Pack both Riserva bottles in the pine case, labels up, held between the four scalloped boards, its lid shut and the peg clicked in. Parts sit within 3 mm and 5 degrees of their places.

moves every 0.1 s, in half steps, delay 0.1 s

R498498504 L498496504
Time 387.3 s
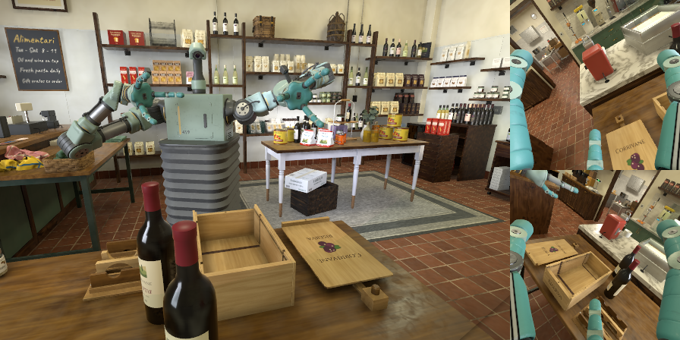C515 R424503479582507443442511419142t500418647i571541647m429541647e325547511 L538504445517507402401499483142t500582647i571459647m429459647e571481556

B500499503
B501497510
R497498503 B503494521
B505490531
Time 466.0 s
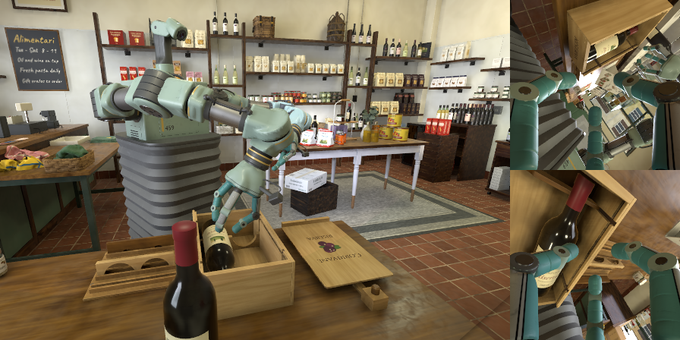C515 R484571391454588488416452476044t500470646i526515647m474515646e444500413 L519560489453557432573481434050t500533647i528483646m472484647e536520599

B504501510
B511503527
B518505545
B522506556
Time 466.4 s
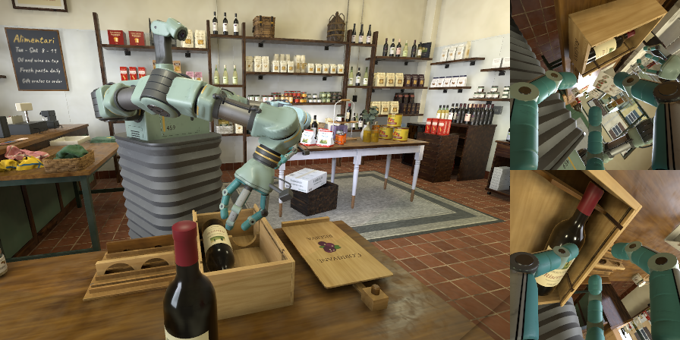C515 R496571394455588485417453470044t500470646i526515647m474515646e456500414 L523559495459557429577481439050t500533647i528483646m472484647e534520605

B523507560
B521507556
B517505545
B511503527
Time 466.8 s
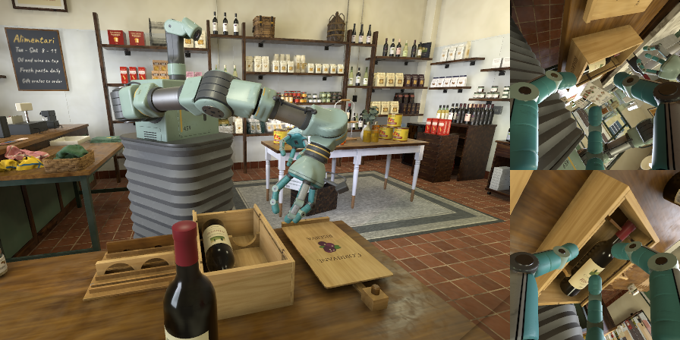C515 R528571407458588477424452456044t500470646i526515647m474515646e481500419 L538560511471557423587482454050t500533647i528483646m472484647e527520620

hold
hold
hold
hold
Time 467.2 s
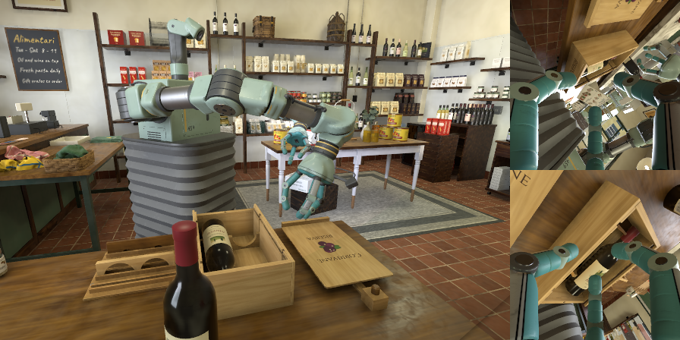C515 R527571407458588477424452455044t500470646i526515647m474515646e484500419 L536559511472557423587481454050t500533647i528483646m472484647e527520622

hold
hold
hold
hold
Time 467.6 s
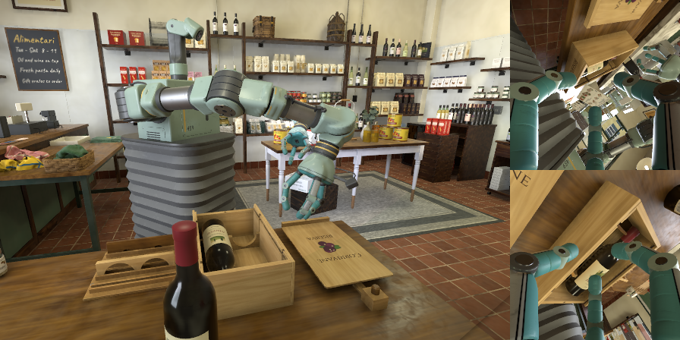C515 R528571407458588477424452456044t500470646i526515647m474515646e484500419 L538560511471557423587482454050t500533647i528483646m472484647e527520622

hold
R489490491502504496500t500497500i502501500m497501500
R483484478506508492500
R472468456510514484500i502501500m498501500
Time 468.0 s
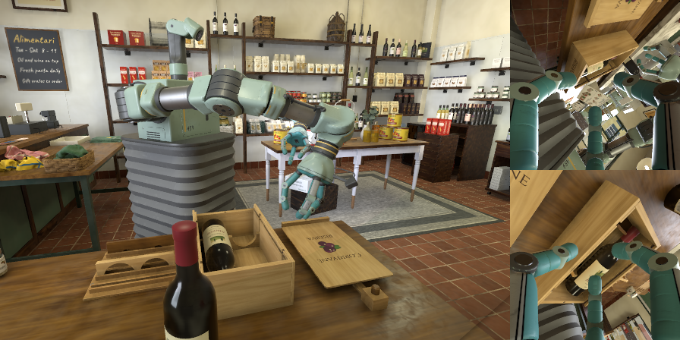C515 R527570405460589480422455457049t500467646i528516647m472516647e482499417 L537559511471557423587481454050t500533647i528483646m472484647e527520622

R459454435513518478500
R450438416515520474500
R444428405513520473500
R444422403509516474500
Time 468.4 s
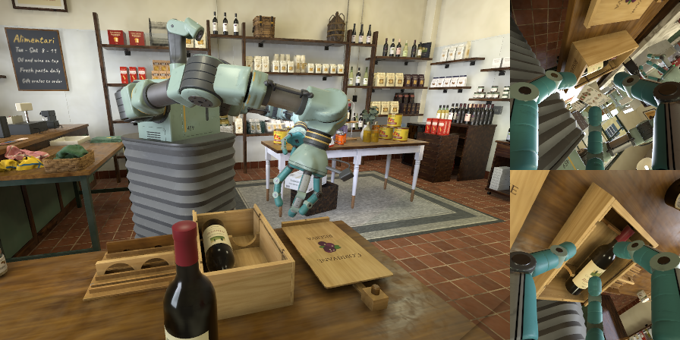C515 R521561393471595490413469463050t500467646i528516647m472516647e468492401 L537559511471557423587481454050t500533647i528483646m472484647e527520622

R446420404505512475500
R448420404502506477500
R449420402499504477500
R449422402496502480500
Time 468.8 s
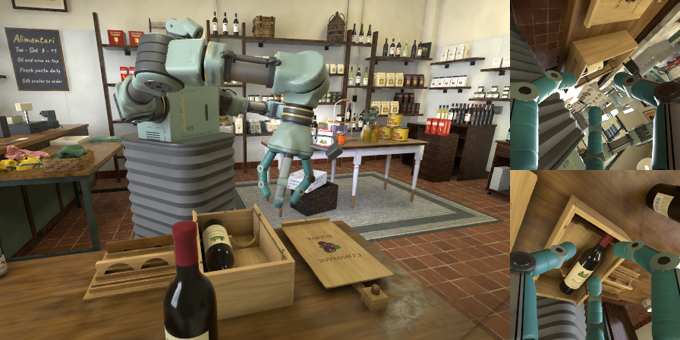C515 R511546374486599493407485467050t500467646i528516647m472516647e451485390 L537559511471557423587481454050t500533647i528483646m472484647e527520622

R444424400494502481500
R442428400494500484500
R439432399495502486500
R433442399497504487500
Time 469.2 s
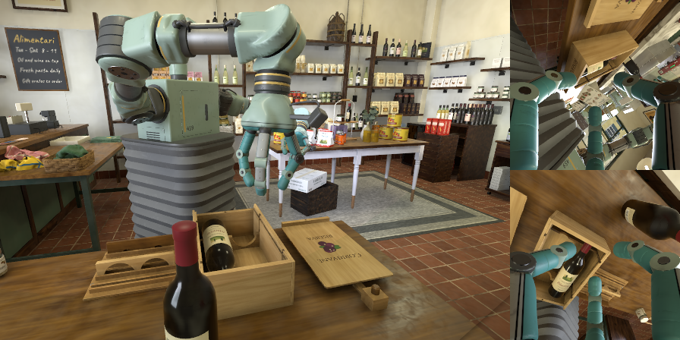C515 R503535359495599490406492468050t500467646i528516647m472516647e438480385 L537559511471557423587481454050t500533647i528483646m472484647e527520622

R428452399499506487500
R420470400505512490500
R416490404508516493500
R415508415511522498500
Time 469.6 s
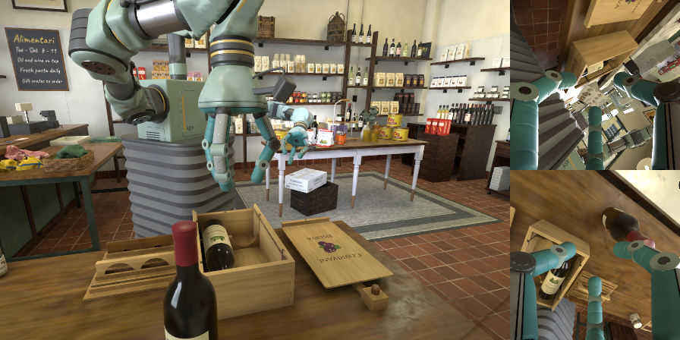C515 R490530341501600492403499474050t500467646i528516647m472516647e430479383 L537559511471557423587481454050t500533647i528483646m472484647e527520622

R423522429513524499500
R438524450511520501500
R457520469508516501500
R477510486
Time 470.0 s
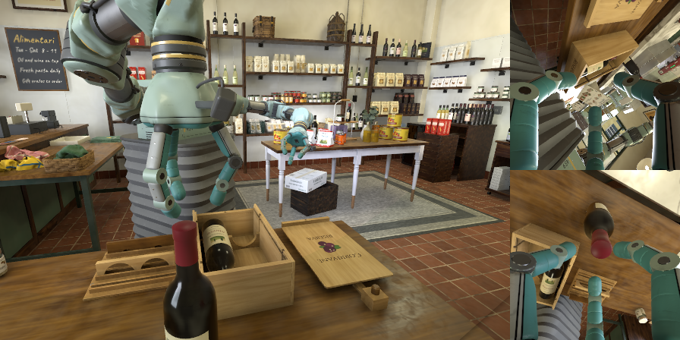C515 R479534330501600499401501486050t500467646i528516647m472516647e429483381 L537559511471557423587481454050t500533647i528483646m472484647e527520622

hold
hold
hold
hold
hold
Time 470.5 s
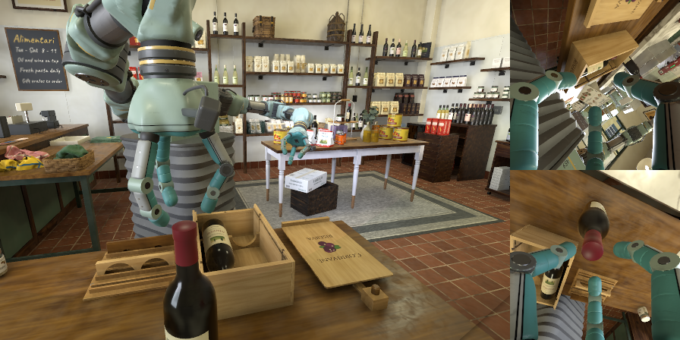C515 R478534330500600500401500488050t500467646i528516647m472516647e429484381 L537559511471557423587481454050t500533647i528483646m472484647e527520622

R498498507
hold
hold
hold
hold
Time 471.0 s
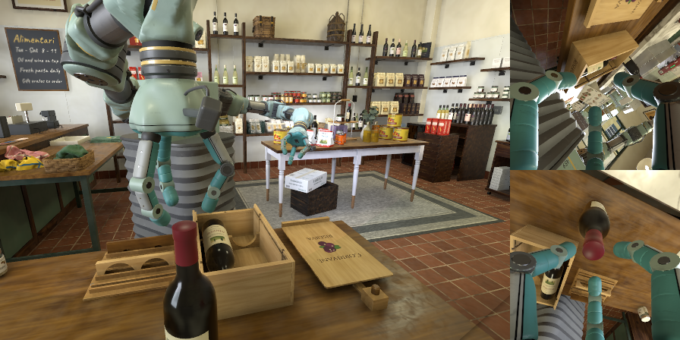C515 R478534330500600500401500488050t500467646i528516647m472516647e429484381 L537559511471557423587481454050t500533647i528483646m472484647e527520622

R497504503
R500514503
R500530503
R500542503
R498548504
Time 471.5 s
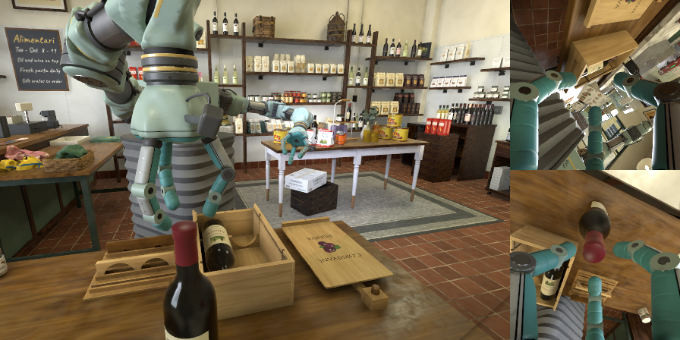C515 R478539330500600500401500488050t500467646i528516647m472516647e428486380 L537559511471557423587481454050t500533647i528483646m472484647e527520622

R498546504t500504500i496498500m504498500
R498534504i495497500
R497522503t500504500i495497500m504498500
R497510503t500504500i495497500m504498500
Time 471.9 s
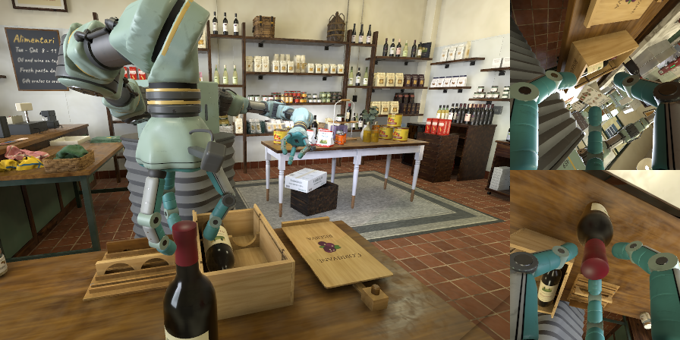C515 R478546330500600500401500488042t500470646i525514647m475515647e427489379 L537559511471557423587481454050t500533647i528483646m472484647e527520622

Rt500504500i495497500m504498500
R498500504501500502500t500504500i495497500m504498500
Rt500504500i495497500m504498500
Rt500504500i495497500m504497500
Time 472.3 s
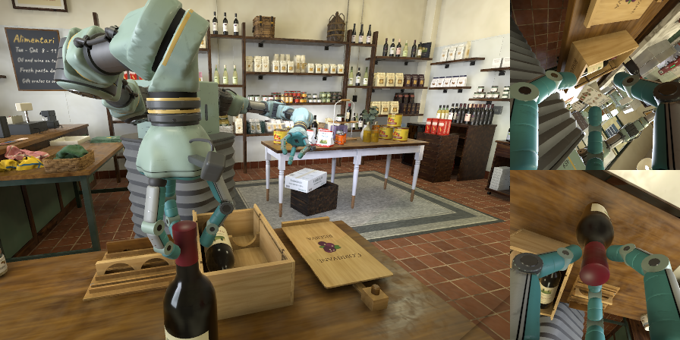C515 R478547330500600500401500488032t500475646i519511647m479512647e427490379 L537559511471557423587481454050t500533647i528483646m472484647e527520622

Rt500504500i499499499m504497500
Rt500504500m504497500
Rt500504498i491495496m507496497
Rt500515493i476486487m519489488
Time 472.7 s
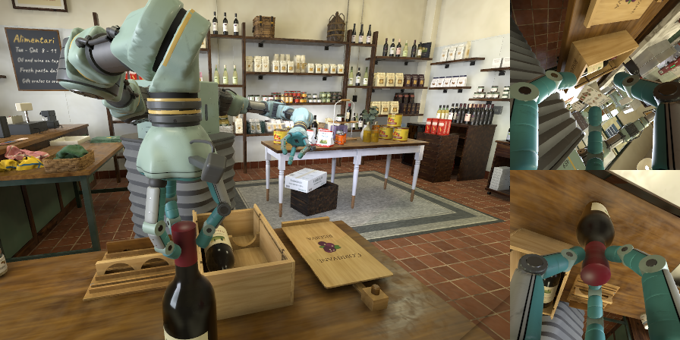C515 R478547330500600500401500488026t500479647i519511647m482511647e427490379 L537559511471557423587481454050t500533647i528483646m472484647e527520622

Rt500520489i469482480m526484482
Ri471484481m525486483
Ri472484482
R497492503
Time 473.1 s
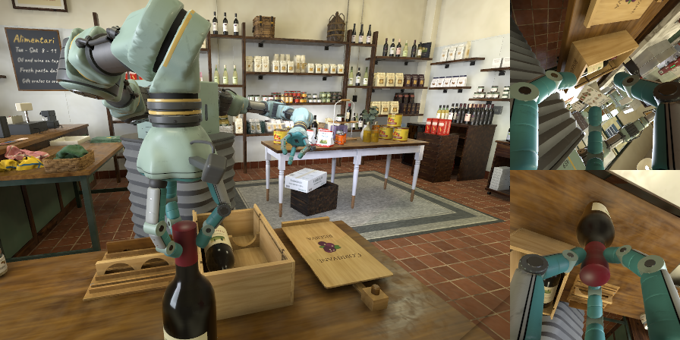C515 R478547330499600500401500488023t500480646i517510646m483509646e427490379 L537559511471557423587481454050t500533647i528483646m472484647e527520622

R497490503499504498500
R500486503499518498500t500521489i471482480m527485482
R498482504502534499500t500524487i468481477m530484479
R500482506502556499500t500526485i465479473m533482475
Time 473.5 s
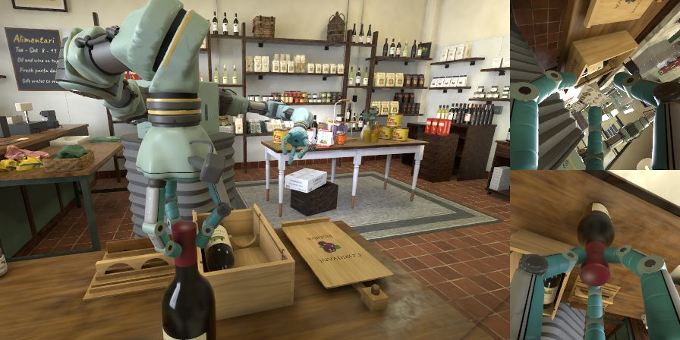C515 R478547330500600500400500493023t500480646i517510647m483509646e427490379 L537559511471557423587481454050t500533647i528483646m472484647e527520622

R498482507500574500500t500527484i464479471m534481473
R498484507498590501500
R495484507498596501500
R497486505500600500500
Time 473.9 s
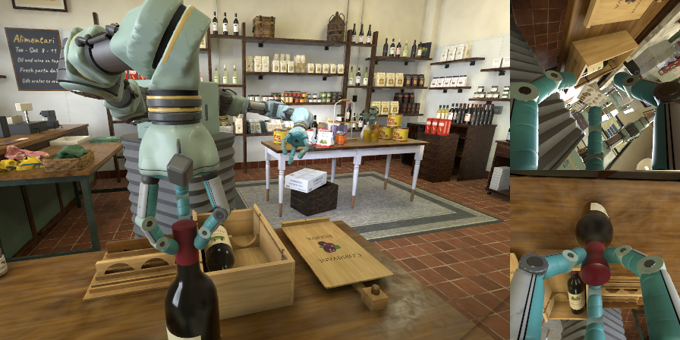C515 R479546330500600501407499538023t500480646i517510647m483509646e427490379 L537559511472557423587481454050t500533647i528483646m472484647e527520622

R498488507499600498500
R498488507500600500500
R498488507500600500500
R497488505500602500500
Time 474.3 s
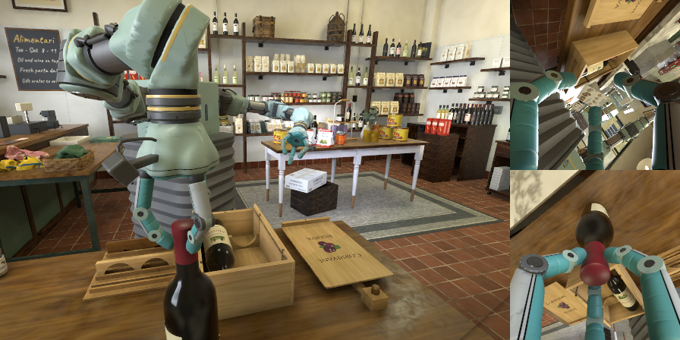C515 R479546330500600501445499583023t500480646i516510647m483509646e427490379 L537559511471557423587481454050t500533647i528483646m472484647e527520622

R498488507498602501500
R495488507498602501500 L498498504
R498488507500600500500i465478471m534483473
R498490507500600500500
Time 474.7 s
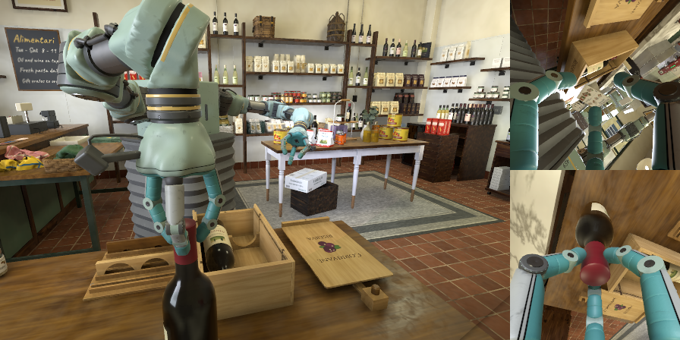C515 R478546330500600500503500600023t500480646i516510647m483509646e427491379 L537559511471557423587481454050t500533647i528483646m472484647e527520622

R498490507500600500500
R498488507500600500500
R497488505500600500500
R497488505500602500500
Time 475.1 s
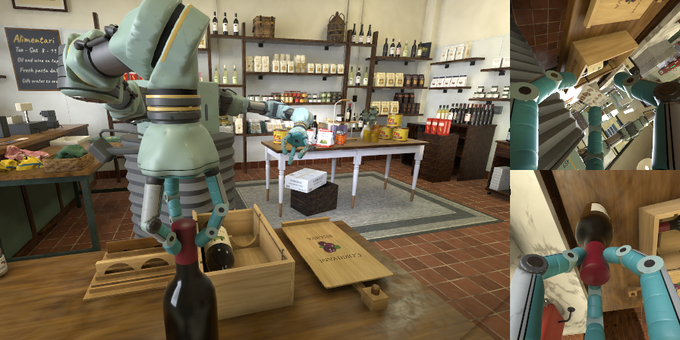C515 R479546330500600501559499581023t500480646i517510647m484509646e427492379 L537559511471557423587481454050t500533647i528483646m472484647e527520622

R498488507498602501500
R498488507498602501500
R498488507500598500500
R497490505500592500500
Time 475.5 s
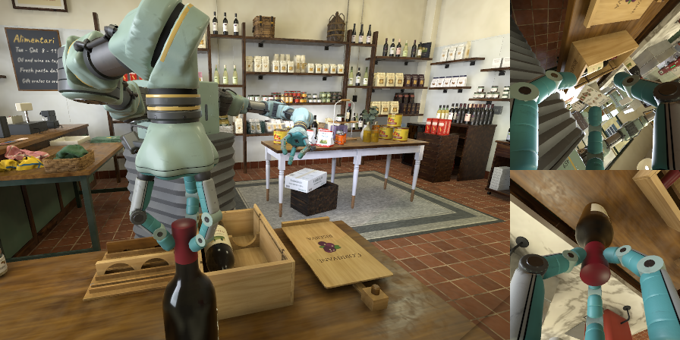C515 R479546330500600500595500532023t500480646i517510647m484509646e427493379 L537559511471557423587481454050t500533647i528483646m472484647e527520622

R498492507500584500500
R498496507500564500500
R498498507500544500500
R495498507
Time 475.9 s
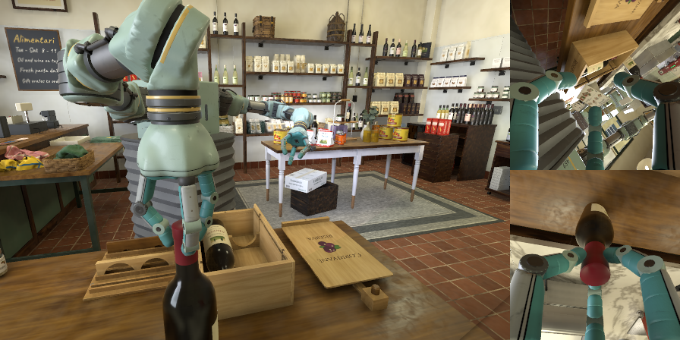C515 R479547330500600501599500486023t500480646i517510647m484509646e427494378 L537559511471557423587481454050t500533647i528483646m472484647e527520622

R497496508500510500500
hold
hold
R498496504
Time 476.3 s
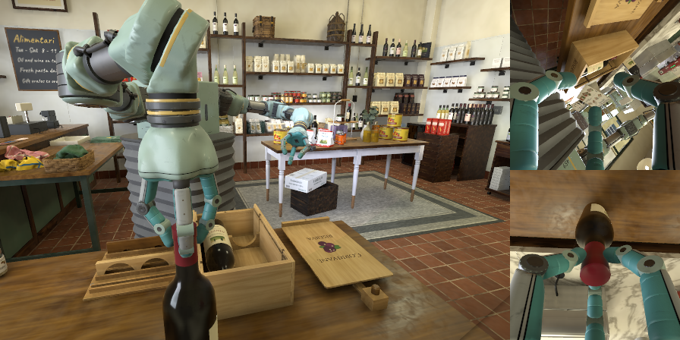C515 R478547330500600501598500479023t500480646i517510647m484509646e427494378 L537559511472557423587481454050t500533647i528483646m472484647e527520622

Ri465477471m534483474
hold
Rt500521488i472482480m527487482
R498494504t500508497i489493495m510495495
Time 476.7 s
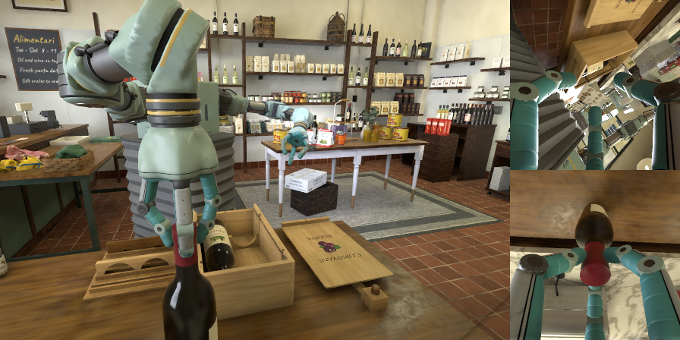C515 R478547330500600501598500479023t500480645i517510647m484509646e427494378 L537559511471557423587481454050t500533647i528483646m472484647e527520622

Rt500499500i500501500m499500500
R498490504t500498500i502501500m498501500
R498484504t500497500i502501500m498501500
R498478504t500497500i503502500m498502500
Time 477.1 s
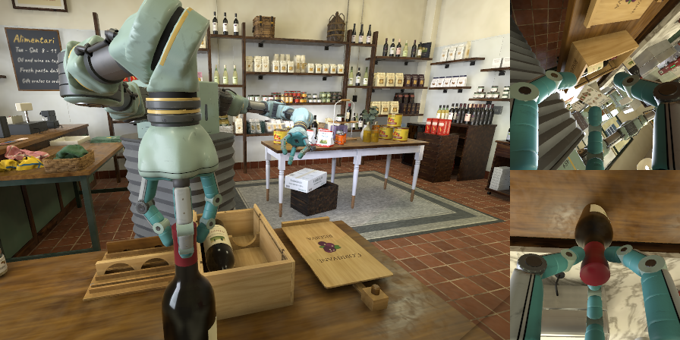C515 R478546330500600501598500479028t500477646i518511647m480511646e427494378 L537559511471557423587481454050t500533647i528483646m472484647e527520622

R498470504t500488500i511507500m490506500
R498454507496498501500t500484500i514508499m485510499
R501432513491498502500t500489500m488508499
R503412521484496503500m494503500
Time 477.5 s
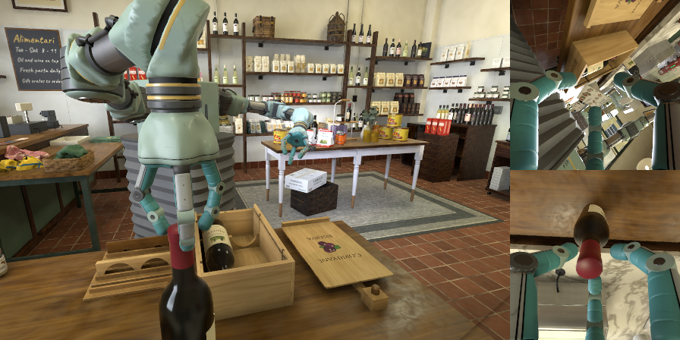C515 R479541331500600500598500479055t500463646i529517647m469518646e427490379 L537559511471557423587481454050t500533647i528483646m472484647e527520622

R508398530477496504500
R513392536469498504500
R518388542463502503500m501500500
R521390543456508501500
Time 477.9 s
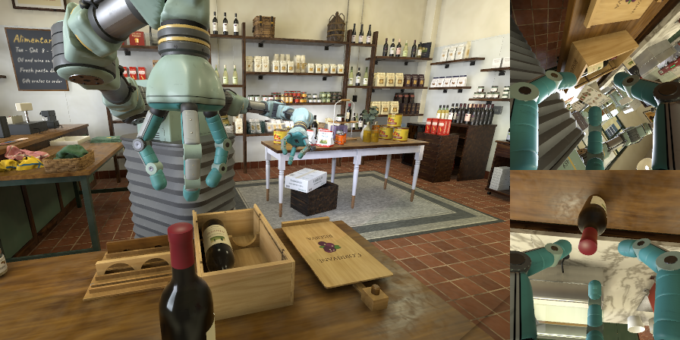C515 R481523335498599485598499481062t500461646i533519646m466520646e423480381 L537559511471557423587481454050t500533647i528483646m472484647e527520622

R521390540452512502500
R519392534447516509500
R515396529447516515500
R510402523448514519500
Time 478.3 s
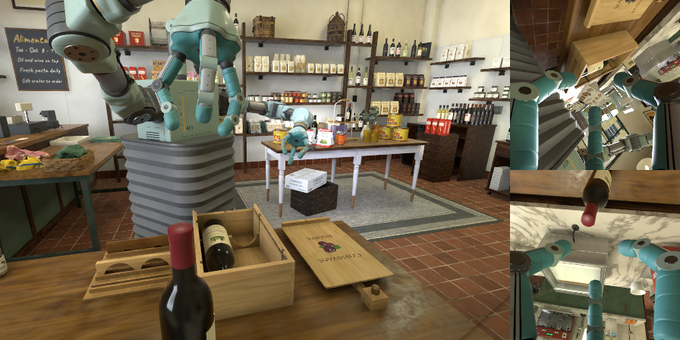C515 R485502341490588454596497474062t500461646i533519646m466520646e424468386 L537559511471557423587481454050t500533647i528483646m472484647e527520622

R504414517453512519500
R501432510465510517500
R498454507475506514500
R497474503
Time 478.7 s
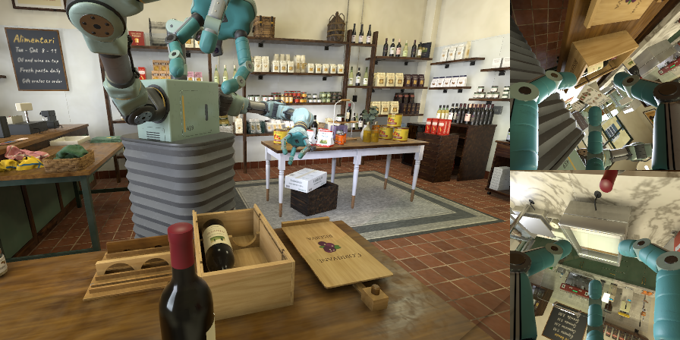C515 R486490343479574436595499468062t500461646i533519646m466520646e429459393 L537560511471557423587481454050t500533647i528483646m472484647e527520621

hold
hold
hold
hold
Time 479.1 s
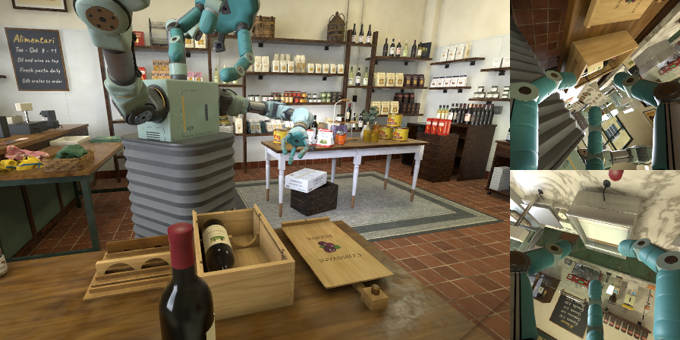C515 R486488343477571434595501468062t500461646i533519646m466520646e430458394 L537559511471557423587481454050t500533647i528483646m472484647e527520622

hold
hold
R497500500
R496500498
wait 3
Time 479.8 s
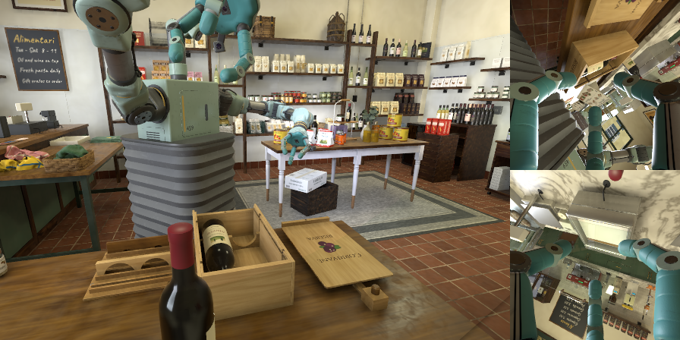C515 R485488342477571434595501468062t500461646i533519646m466520646e430458393 L537559511471557423587481454050t500533647i528483646m472484647e527520622

hold
R497504500e508504503 L497504500e505508496
R497516500e508516503 L497514500e505520496
R496530501e508532503 L497530500e505534496
R496542501e508548503 L497542500e503548497
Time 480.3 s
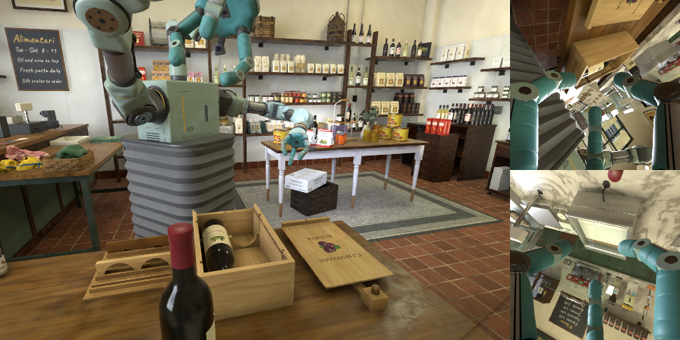C515 R485491342477571434595501468062t500461646i533519646m466520646e430460394 L537562511471557423587481454050t500533647i528483646m472484647e527522621

R497554500e508558501 L498554501e503558497
R498564501e507564496 L498562501e502564496
R498560501e507560496 L498560501e502560496
R496554501e506556498 L497554500e503554495
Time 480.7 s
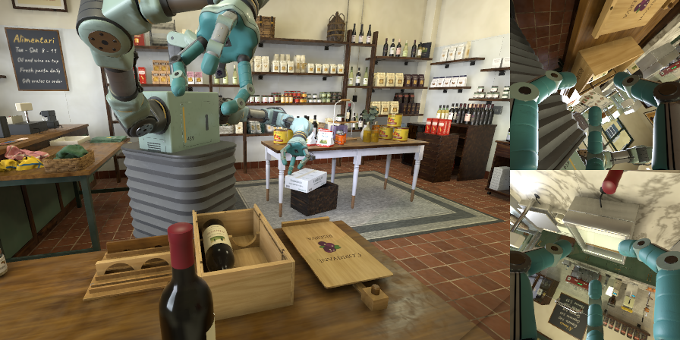C515 R486502342477571434595501468062t500461646i533519646m466520646e430471393 L537573511471557423587481454050t500533647i528483646m472484647e527533621

R496548501e506554500 L497548500e505552496
R496550501e507554502 L497548500e505554496
R496550501e508556501 L497548500e503556497
R497550500e508556501 L497550500e503556497
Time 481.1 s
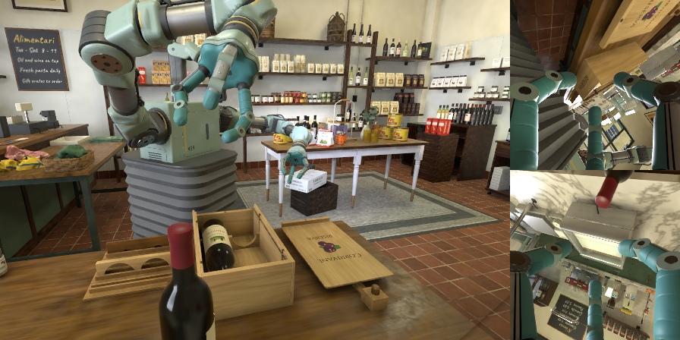C515 R485511343477571434595501468062t500461646i533519646m466520646e430480393 L537582511471557423587481454050t500533647i528483646m472484647e527542621

R497548500e508554501 L497550500e503554497
R497548500e508554501 L497548500e503552497
R497546500e507552502 L498546501e503552497
R496548501e507552502 L498546501e503552497
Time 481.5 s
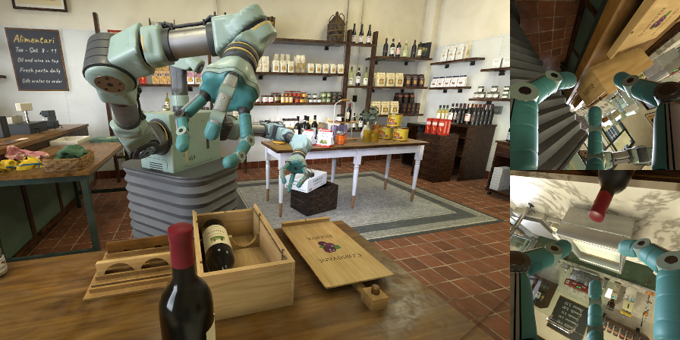C515 R485520342477571434595501468062t500461646i533519646m466520646e430489393 L537591511471557423587481454050t500533647i528483646m472484647e527551621

R496550501e507554502 L498548501e503554497
R496550501e508556501 L497550500e503556497
R498548501e508556501 L497550500e503556497
R498542501e510552502 L497542500e503552497
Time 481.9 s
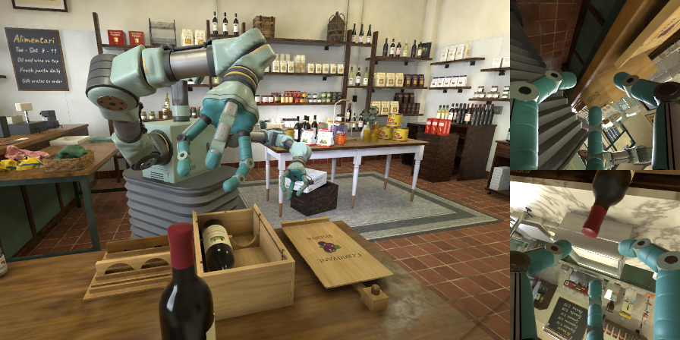C515 R485529342477571434595501468062t500461646i533519646m466520646e430498393 L537600511472557423587481454050t500533647i528483646m472484647e527560621

R497530500e510542505 L497530500e503544497
R497516500 L498516501
hold
hold
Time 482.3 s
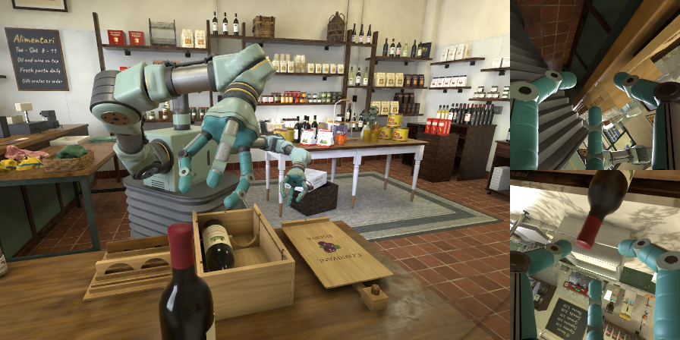C515 R485533342477571434595501468062t500461646i533519646m466520646e430503394 L537604511471557423587481454050t500533647i528483646m472484647e527565622

hold
hold
hold
R497510500499502498500 Lt500499500i499501500m502501500
R497520500 Lt500495500i496502500m504502500
